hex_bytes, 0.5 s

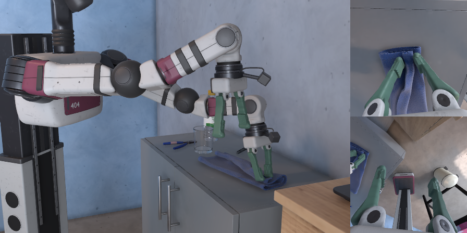R 135 225 911, 7 100 -6, -65 0 -76, 100. L 265 421 1118, 17 97 -20, -77 0 -64, 24. Camera 457, 0 21 98, 100 0 0

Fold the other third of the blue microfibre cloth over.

8008018008008008000008038077EE8008008009A8
